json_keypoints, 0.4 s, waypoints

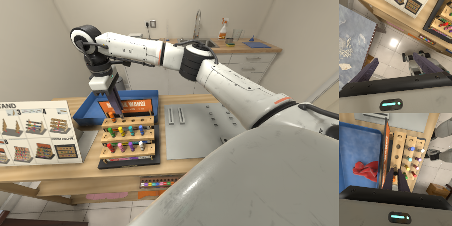R 552 -89 222, 0 0 -100, -84 54 0, 15. L 380 330 324, 0 0 -100, 0 -100 0, 128. Base. Head -37 45. Camera 135 -48 557, 56 -43 -71, -60 -80 0
{"right": {"points": [552.3, -89.2, 341.7, 566.5, -98.7, 221.7, 537.2, -80.1, 221.7]}, "left": {"points": [380.1, 330.5, 444.0, 380.2, 256.5, 324.1, 380.0, 404.5, 324.0]}, "base": [0.0, 0.0, 0.000], "head": [-0.647, 0.786]}

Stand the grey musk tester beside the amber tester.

{"right": {"points": [552.3, -89.4, 332.8, 561.1, -94.8, 212.9, 544.4, -83.8, 212.8]}, "left": {"points": [380.0, 329.8, 443.9, 380.1, 255.7, 323.9, 379.9, 403.7, 323.8]}, "base": [-0.2, -0.1, 0.000]}
